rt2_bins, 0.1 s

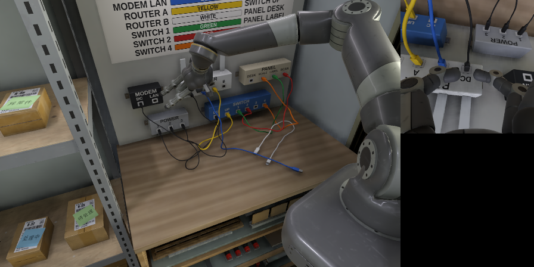R 790 -43 248, 56 -15 -81, 17 98 -6, 21, tips 0 -24 158, 30 124 157, 0 21 160, -30 123 158. Base. Camera 2 438 711, 68 -44 -59, -56 -82 -4

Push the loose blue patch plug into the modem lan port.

0 113 128 135 128 129 119 221 128 128 128 128 128 128 128 128 128 128 128 128 128 128 128
